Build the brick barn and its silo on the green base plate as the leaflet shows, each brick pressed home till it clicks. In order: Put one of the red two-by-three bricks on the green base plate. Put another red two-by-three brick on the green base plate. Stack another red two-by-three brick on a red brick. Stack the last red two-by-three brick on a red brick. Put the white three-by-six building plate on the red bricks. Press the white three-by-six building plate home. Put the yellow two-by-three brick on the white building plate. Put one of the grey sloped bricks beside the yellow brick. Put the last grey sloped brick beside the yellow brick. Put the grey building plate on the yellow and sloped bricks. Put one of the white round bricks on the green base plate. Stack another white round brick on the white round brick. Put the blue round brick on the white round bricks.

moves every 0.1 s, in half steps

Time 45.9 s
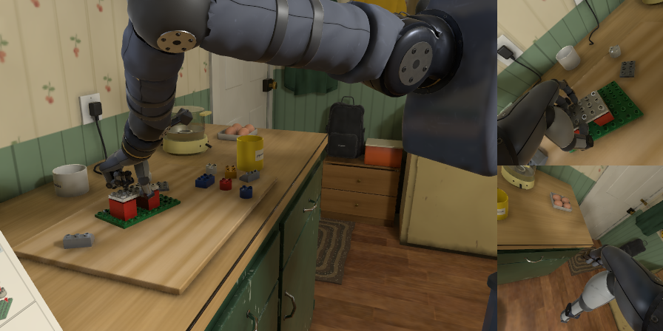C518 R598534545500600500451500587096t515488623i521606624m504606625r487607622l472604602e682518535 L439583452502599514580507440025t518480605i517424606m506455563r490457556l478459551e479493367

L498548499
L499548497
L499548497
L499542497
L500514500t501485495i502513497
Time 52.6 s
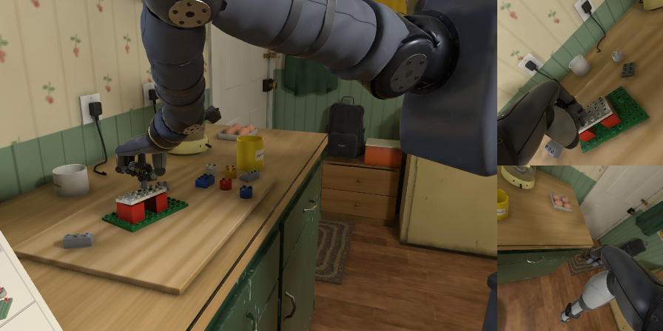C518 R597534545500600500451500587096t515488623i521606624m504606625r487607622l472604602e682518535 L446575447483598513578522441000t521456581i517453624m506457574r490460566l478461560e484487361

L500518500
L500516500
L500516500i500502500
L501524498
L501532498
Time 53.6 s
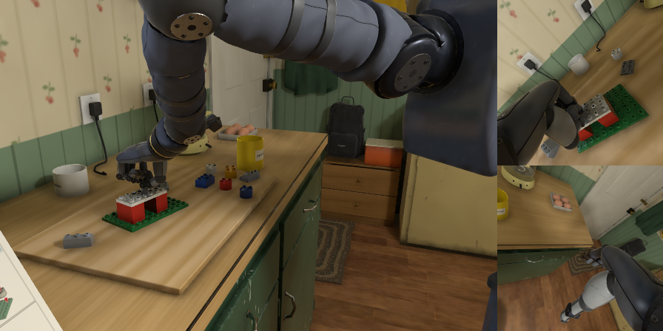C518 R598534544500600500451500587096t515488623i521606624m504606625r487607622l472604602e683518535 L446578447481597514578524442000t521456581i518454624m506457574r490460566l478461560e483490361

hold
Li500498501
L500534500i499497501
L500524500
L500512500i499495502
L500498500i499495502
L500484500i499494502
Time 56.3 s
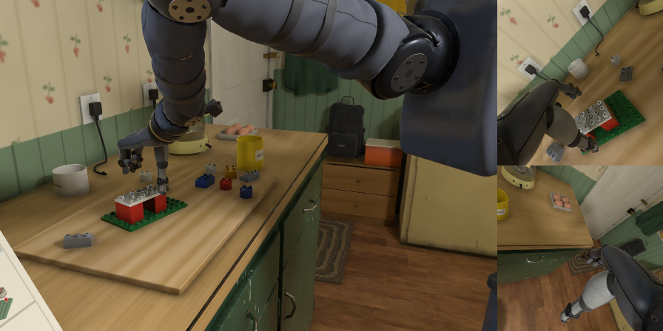C518 R597534545500600500451500587096t515488623i521606624m504606625r487607622l472604602e682518535 L448571450484598513576521438085t515503625i523404626m506402625r490460566l479461560e484486361

L545512573498528499500t500496500i500503500m500505500
L554514588495532496500i500501500m500501500
L557514596494534493500t500494500i500504500m500503500r500500499l500499499
L560514599492536492500t500498500i500502500r499500500l500499500
L560514599492536494500t500494500i500502500m500504500r500500499
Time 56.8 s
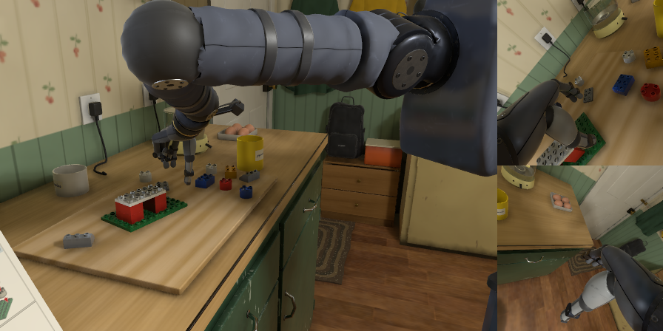C518 R597534545500600500451500587096t515488623i521606624m504606625r487607622l472604602e682518535 L462575473492599512556515418071t515496625i523410625m506409625r490460566l478461559e476507369

L560514599491536496500t500502500i500499500m500501500r500500501
L560516599491538496500e489614587
L562514600491538496500m500499500l501501500
L562514600490538498500
L558514594490534498500
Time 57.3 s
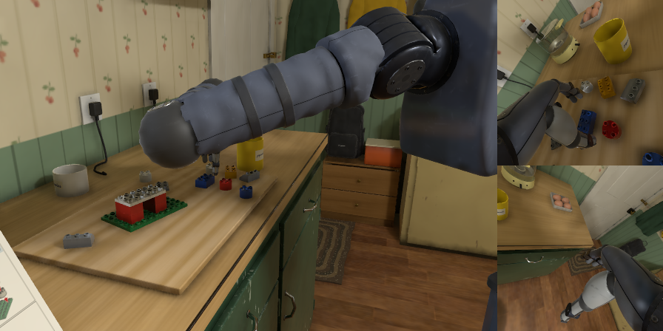C518 R597534545500600500451500587096t515488623i521606624m504606625r487607622l472604602e682518535 L478579499499600505525505403072t515497625i523409625m506410625r490460566l479461560e474536393

L550510582492530499500
L541508563494522500500
L528506542498516499500
L516504524500510500500
hold
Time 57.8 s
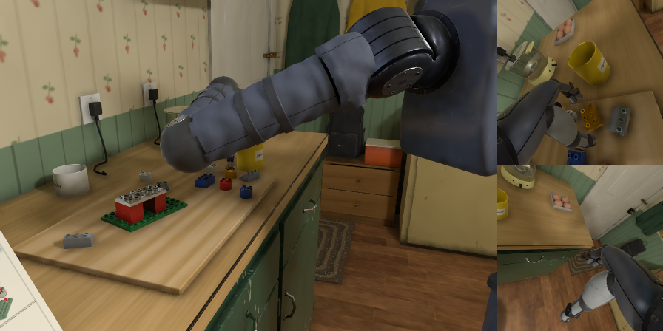C518 R597534545500600500451500587096t515488623i521606624m504606625r487607622l472604602e682518535 L488581514500600500506500400073t515497625i523409625m506409625r490460566l479461560e476543411

hold
L500500500
hold
L500504500t500497500i500505500m500505500
L499512497
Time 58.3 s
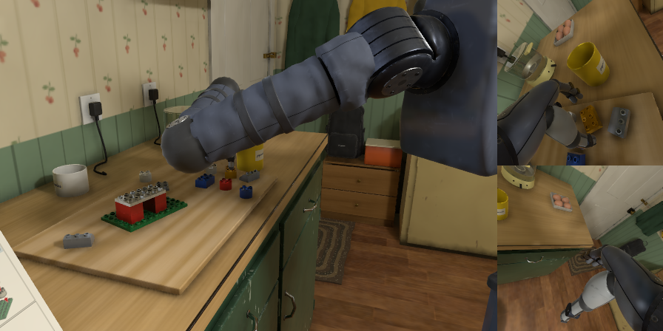C518 R597534545500600500451500587096t515488623i521606624m504606625r487607622l472604602e683518535 L488582514500600500506500400069t515496625i523412625m506412625r490460566l479461560e476543412

L497522497502500501500t500497500m500505500
L499528497t500497500i500505500m500505500
L501528498t500497500m500505500
L500524500t500497500i500505500m500505500
L500516500t500496500i500505500m500505500
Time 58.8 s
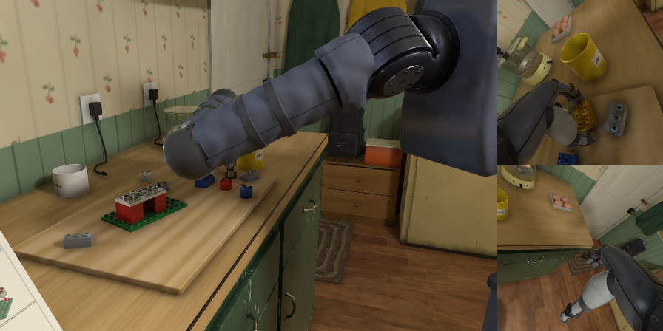C518 R597534545500600500451500587096t515488623i521606624m504606625r487607622l472604602e683518535 L488588514500600501506501400058t515492625i523419625m506419625r490460566l479461560e477545410

Li500505500m500505500
Lt500497500i500505500m500505500
Lt500496500i500505500m500505500
Lt500496500i500505500m500505500
Lt500496500i500505500m500505500
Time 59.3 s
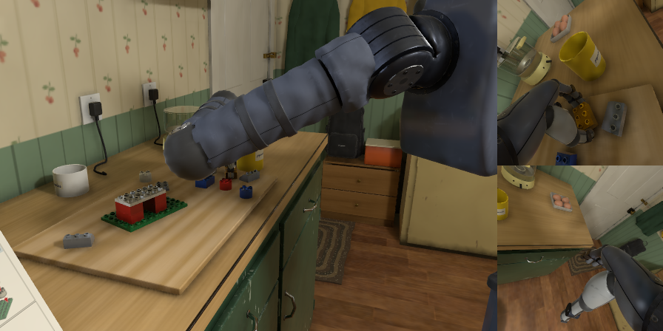C518 R597534545500600500451500587096t515488623i521606624m504606625r487607622l472604602e682518535 L488589514500600501506501400046t515487625i523426626m506427625r490460566l479461560e477546410

L499490497500498500500t500500499i500505500m500505500
L496474494t500494499i500503499m500503499r500500499
L483462478500492500500t501480497i500508498m500507497r500500497l500499498
L467458454500482500500t502466493i499512497m500512495l500500497
L455460431500472500500t503464491i498515496m499515494r500500497l501500497
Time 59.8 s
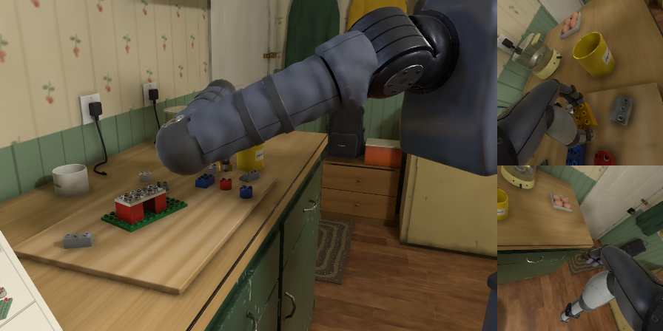C518 R597534545500600500451500587096t515488623i521606624m504606625r487607622l472604602e682518535 L483581507500600501515501401042t515485624i524428625m507428625r490460564l479461557e475542405

L444466416498468499500t503464490i498518495m499517494r500500497l501500497
L439472409498466499500m499518494r500500497
L437478408500464500500r500500497l500500498e493428410
L437480408500462500500r500500497l500500498
L436482405500464500500
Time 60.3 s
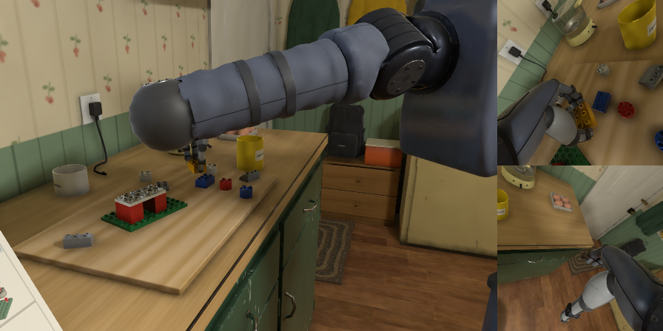C518 R597534545500600500451500587096t515488623i521606624m504606625r487607622l472604602e682518535 L467574483500600501547501412041t515485624i524428625m506428625r490460560l479461554e473525382

L436486405500464500500r500499497l500499498
L436488405498464499500
L436488405498462499500
L436490405500462500500r500499499l500499499
L443492415500466500500
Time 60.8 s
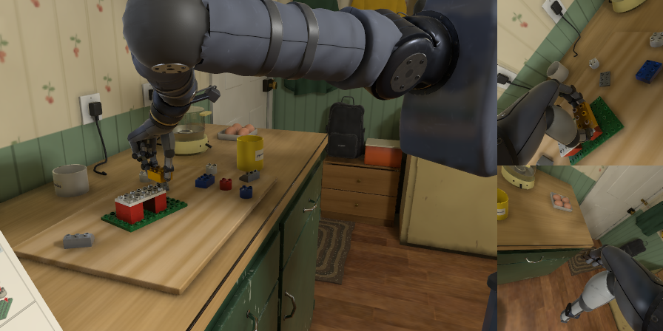C518 R597534545500600500451500587096t515488623i521606624m504606625r487607622l472604602e682518535 L451572460500600501572501430041t515485624i524428625m506428625r490459557l479460552e478498366

L452496428498472499500
L466502451498482499500r499499499l500499499
L482512475499492502500
L494514493499496502500
L500508500
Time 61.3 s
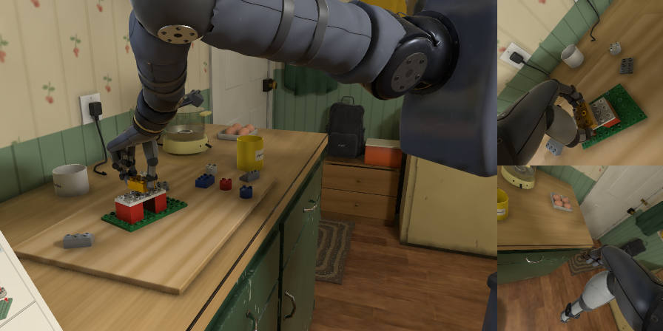C518 R597534545500600500451500587096t515488623i521606624m504606625r487607622l472604602e682518535 L444573449499600500581501442041t515485624i524428625m506428625r490458556l478458551e482490363

hold
hold
hold
L497506501500504500500
L497512503499504497500
L497512503
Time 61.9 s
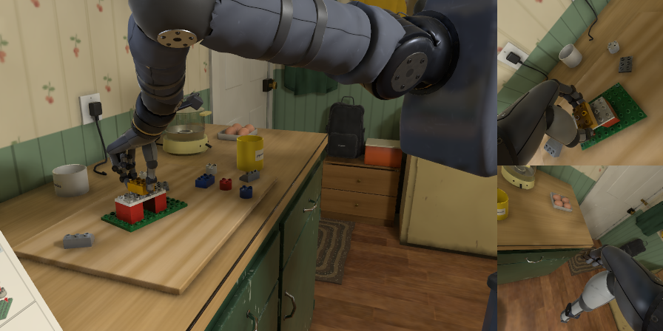C518 R597534545500600500451500587096t515488623i521606624m504606625r487607622l472604602e682518535 L443574449500600500580500440041t515485624i524428625m506428625r490458556l478458551e481491364

L496506500500502500500
hold
L502500496
L505500498
L504500502
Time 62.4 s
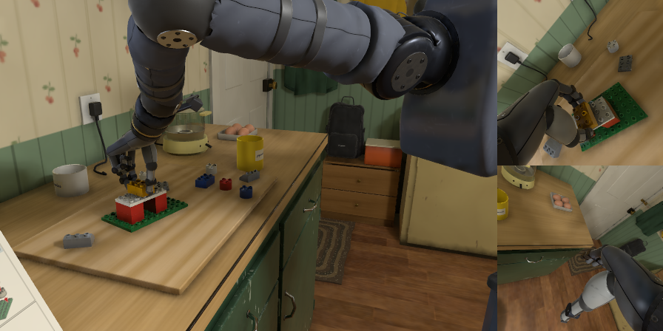C518 R597534545500600500451500587096t515488623i521606624m504606625r487607622l472604602e682518535 L443575449500600500580500440041t515484624i524428625m506428625r490458556l478458551e481491364

L500500504
L498500504
L496502500
L495502496
L500502494t504465490r500499500
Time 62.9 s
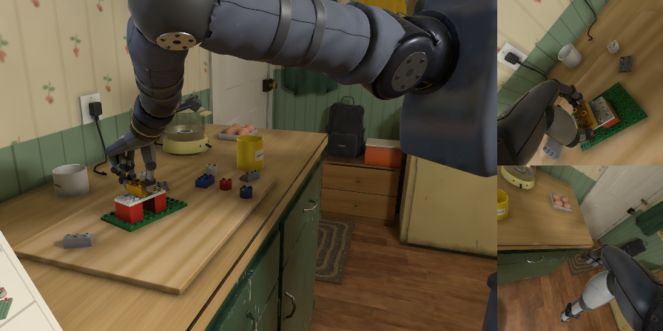C518 R597534545500600500451500587096t515488623i521606624m504606625r487607622l472604602e682518535 L443575449500600500580500440041t515485624i524428625m506428625r490458556l478458551e481492364

L504502495
L504510500
L501518503
L501524503
L501530503
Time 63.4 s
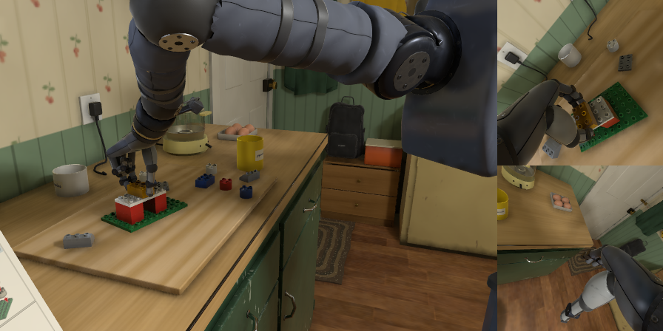C518 R598534545500600500451500587096t515488623i521606624m504606625r487607622l472604602e682518535 L443577449499600500580501440041t515485624i524429625m506429625r490457556l478458551e481493364

L499528502
L502522501
L502512501
L502500501
L502500501
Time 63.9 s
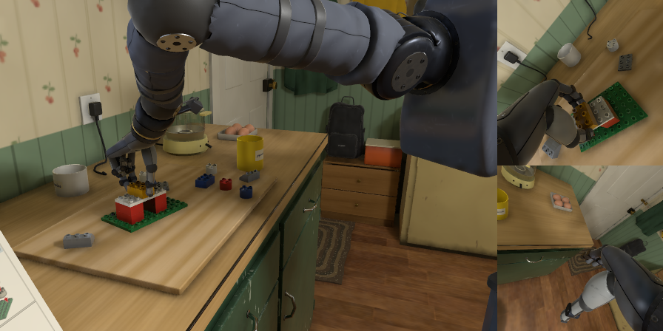C518 R597534545500600500451500587096t515488623i521606624m504606625r487607622l472604602e682518535 L443576449500600500580500440041t515485624i524429625m506429625r490457556l478458551e481492364

L502500501
L502500501
Lt502464490i498517496
hold
Lt501472494i499513497m499513496
L500500500t500490499i500505499m500504499
Lt500501500i500499500m500499500
Lt500502500i500498500m500498500
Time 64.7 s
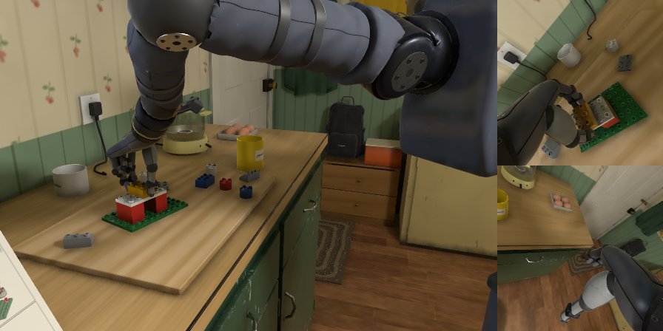C518 R597534545500600500451500587096t515488623i521606624m504606625r487607622l472604602e682518535 L443576449500600500580500440043t515487624i524428625m506428625r490457556l478458551e481492364

L501496498t500503500i500497500m500497500
L499482497t500503500i500496500m500496500
L496464494500496500500t500509500i500488500m500487500r500501502l500502504
L482454475500480500500t500510500i500485500m500484500r500502506l500501503
L469456454500464500500t500507500r500501504l501502506
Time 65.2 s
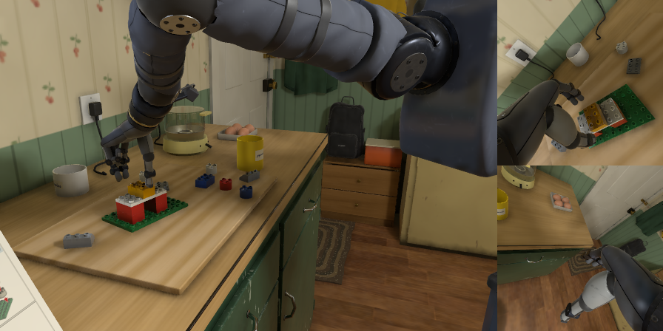C518 R597534545500600500451500587096t515488623i521606624m504606625r487607622l472604602e682518535 L441569445500600500585500448068t515497624i524413625m506413625r490459560l478460554e483488362

L456478436500450500500t500502500r500501503l501500503
L448504424500440500500i500498500r500500502l500500503
L444528418500436500500l500500502
L443540419500436500500r500500502
L452548430500444500500r500500502
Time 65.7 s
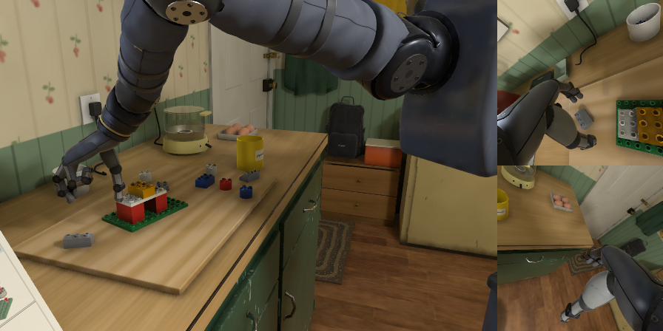C518 R597534545500600500451500587096t515488623i521606624m504606625r487607622l472604602e682518535 L427573425501600501600499500072t515497624i524410625m506410625r490459563l478460558e484486361

L462548445499456502500r500500502l501500501
L478542465499472502500r500500502
L489532480500484500500
L495518491r500500501l500501501
hold
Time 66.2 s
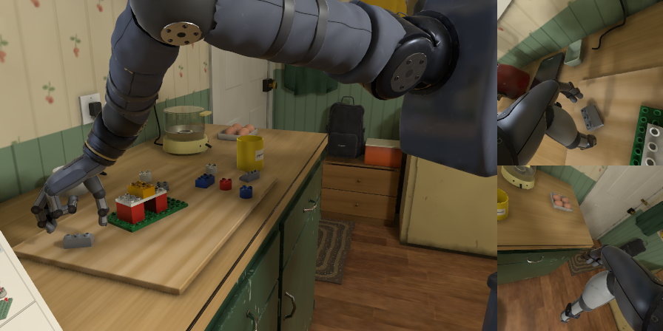C518 R597534545500600500451500587096t515488623i521606624m504606625r487607622l472604602e682518535 L422582418500600501598499519072t515497624i524410625m506410625r490459565l479461559e482491363

hold
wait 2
L500510500497500501500t500496500i500504500m500504500
L499518502t500495500i500505500m500505500
L499526502i500505500m500505500
L500528500t500496500i500505500m500505500
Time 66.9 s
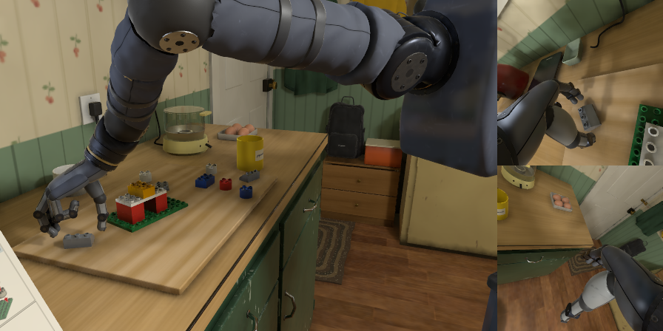C518 R597534545500600500451500587096t515488623i521606624m504606625r487607622l472604602e682518535 L422585419500600500598500519064t515493624i524414625m506414625r490459565l478461560e481493364

L500526500t500496500i500505500m500505500
L500520500t500496500i500505500m500505500
Lt500496500i500505500m500505500
L501504498t500496500i500505500m500505500
Lt500496500i500505500m500505500
